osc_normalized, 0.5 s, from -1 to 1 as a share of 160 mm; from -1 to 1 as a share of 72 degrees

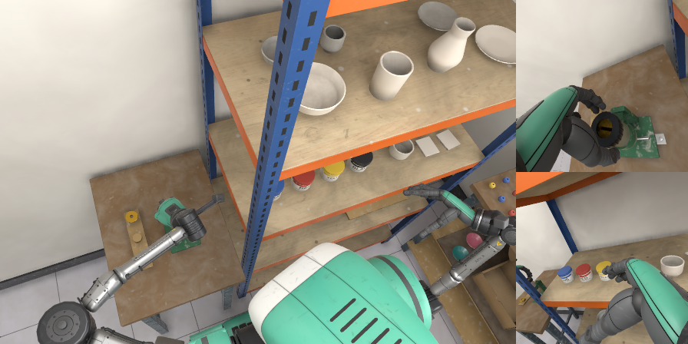R 209 -406 1137, 18 80 -57, 98 -14 12, 96, tips 15 -12 123, 21 106 124, 4 106 125, -13 107 122, -28 104 102. L 466 185 973, 0 -1 -100, -93 -38 0, 66, tips 15 -6 124, 23 -87 126, 7 -88 125, -10 -40 66, -22 -39 60. Camera 29 196 2058, 41 -24 -88, -36 -93 8

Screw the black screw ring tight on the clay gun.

[0.000, 0.000, 0.000, 0.000, 0.000, 0.000, -1.00, 0.000, 0.000, 0.000, 0.000, 0.000, 0.000, 0.000, 0.000, 0.000, 0.000, 0.000, 0.000, 0.000, 0.000, 0.000, -0.004, 0.004, 0.001, 0.000, 0.000, 0.508, -0.12, 0.000, -0.009, 0.000, 0.000, 0.048, 0.000, 0.000, 0.054, 0.000, 0.000, 0.000, 0.000, 0.000, 0.000, 0.000]
